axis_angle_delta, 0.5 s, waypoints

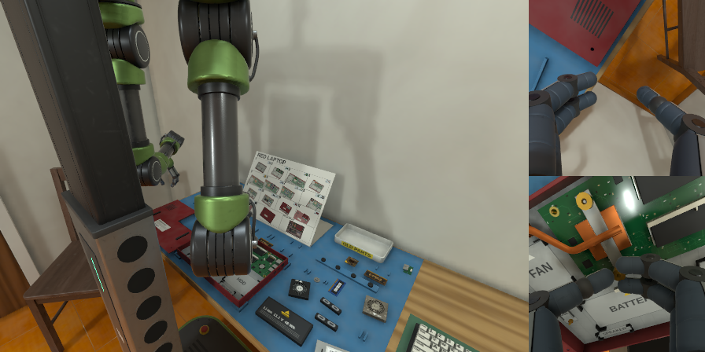R 221 -36 39, 0 0 -100, -34 -94 0, 2, tips 0 -11 129, 12 8 130, -12 8 131. L 265 489 108, 0 0 -100, -50 87 0, 42, tips 0 30 146, 12 -29 146, -12 -29 147. Base. Camera -245 -623 652, 68 61 -41, 67 -74 0

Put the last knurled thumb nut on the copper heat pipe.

right position: 0.0 0.0 -0.4; rotation: 0.87 0.48 0.15 0.2; gripper: 0.0; thumb: 0.0 0.2 -0.1; index: 0.0 -0.1 -0.1; middle: 0.0 -0.1 0.0
left position: 0.0 0.0 0.0; gripper: 4.2; thumb: 0.0 0.0 0.0; index: 0.0 -0.1 0.0; middle: 0.0 -0.1 0.0
base: 0.0 0.0 0.0
